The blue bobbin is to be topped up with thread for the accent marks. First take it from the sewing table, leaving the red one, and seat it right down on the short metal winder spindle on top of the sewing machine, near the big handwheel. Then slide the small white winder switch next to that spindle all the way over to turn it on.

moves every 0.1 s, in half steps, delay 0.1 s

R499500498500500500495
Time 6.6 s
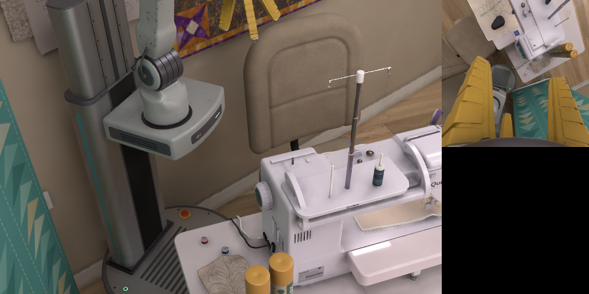C539 R503643530513599489505488401101e450612575

R494510489499504498500
R485526476496512495489
R480544467490518489500
R477558464483518483488
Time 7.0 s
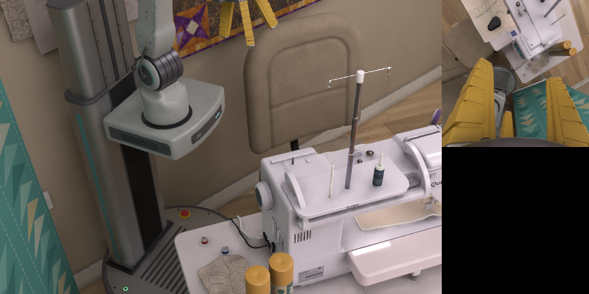C539 R501647526515598486499486401092e449612577

R475564466479518478500
R475568466477518478488
R475576464477520478500
R474586463477520478485
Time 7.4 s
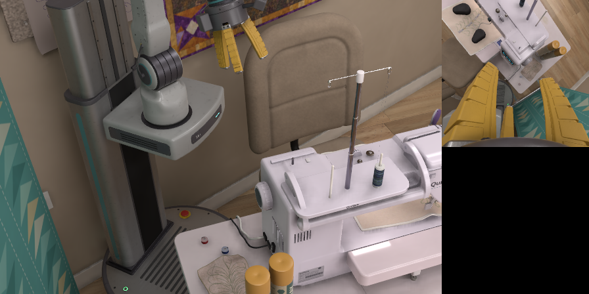C539 R496662520526591469482473405077e438611587

R474592463481520481500
R475596464486520484485
R475598464492520490500
R473598467498518494486
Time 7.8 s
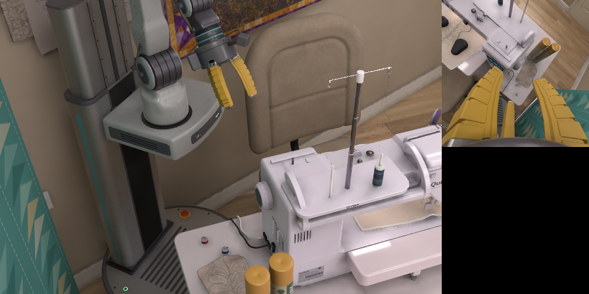C539 R491682513532583454464466413058e435611592

R474600469504518499500
R477600470509518501486
R477602470515516505500
R477602472520516508490
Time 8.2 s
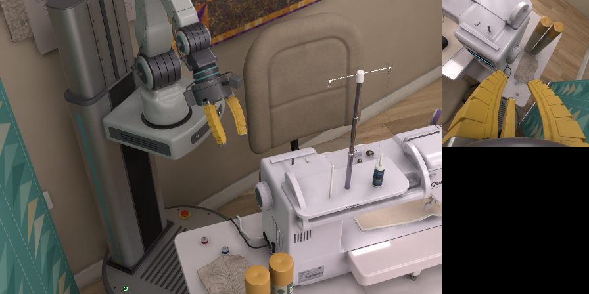C539 R486704506527585454453470417041e442611581

R480602473524516508500
R482600472525516510500
R482600474527514510500
R485602476527514512500
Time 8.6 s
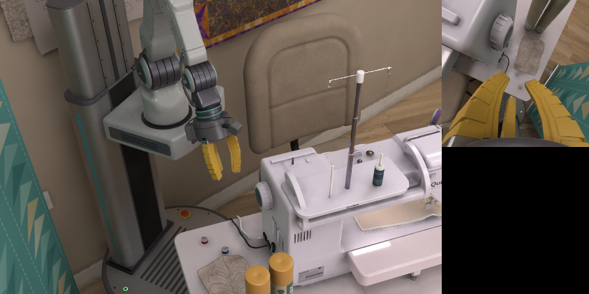C539 R482726501516593468445482418036e453616560

R488602477527514510500
R490602478525512510500
R493600479522510509500
R497600480520510508500
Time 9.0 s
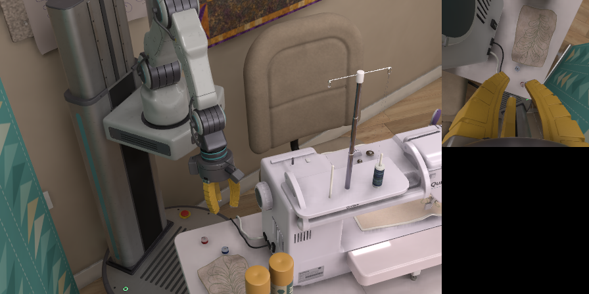C539 R480749496506599487438493422036e462629537

R502598480517510507500
R505596483513506506500
R505582490508502504500
R504562494505500502500
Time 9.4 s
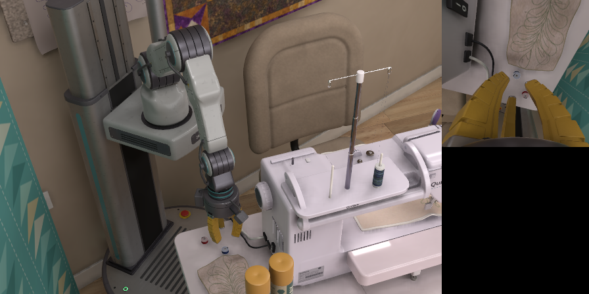C539 R481770492501600499434499425036e468647521

R503536497
R502514499
hold
hold
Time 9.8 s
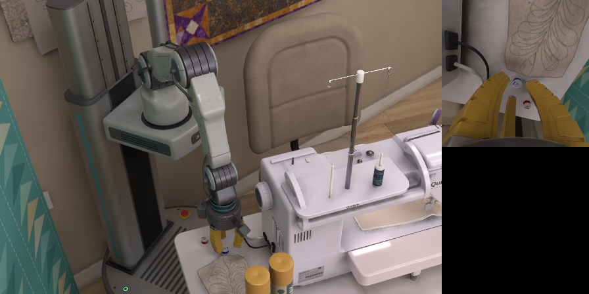C539 R481777492500600500434500425036e470655516

hold
hold
R497510499
R496520499
R496526499500502500500
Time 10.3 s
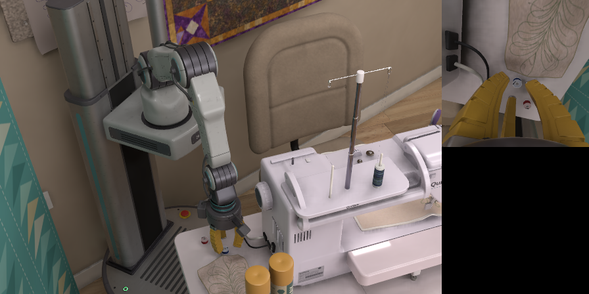C539 R481777492500600500434500425036e470656516

R498526501
R500518500
R500510500
R500506500
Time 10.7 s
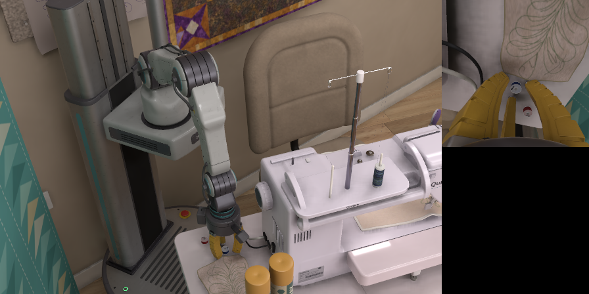C539 R480783492500600500433500425036e471660514

R500502500
hold
R500498500500500500464
hold
hold
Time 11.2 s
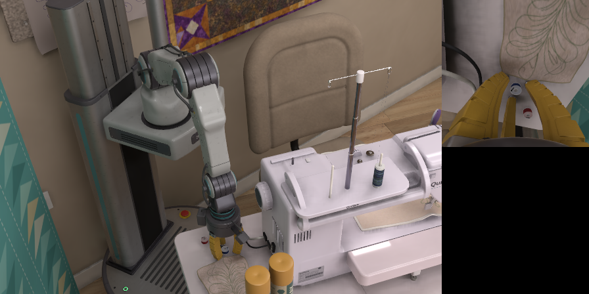C539 R480783492500600500433500425036e471660514

hold
hold
hold
hold
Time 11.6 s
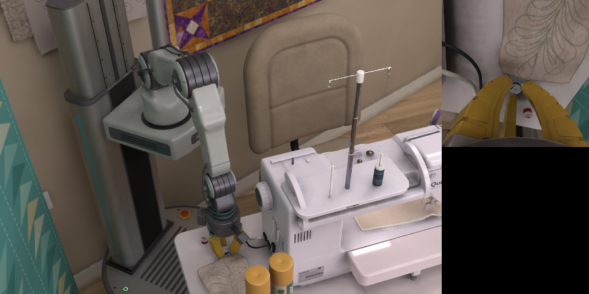C539 R480783492500600500433500425019e471660514

hold
hold
hold
hold
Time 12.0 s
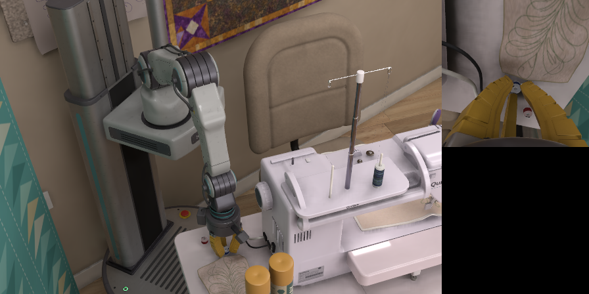C539 R480783492500600500433500425016e471660514

R500476500497500499500
R500446500492498496500
R504420499483492493500
R506406500476486492500
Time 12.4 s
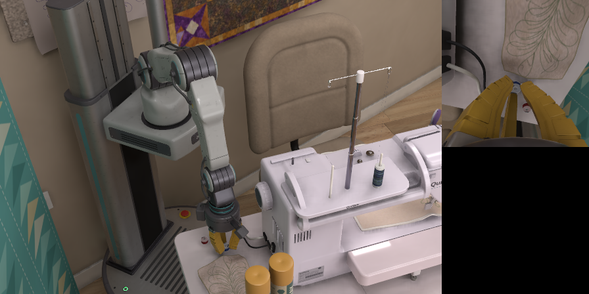C539 R480777491501600497434499425015e470655516

R508402499473482490500
R510408499471482489500
R514414497469484490500
R514416497469484490500
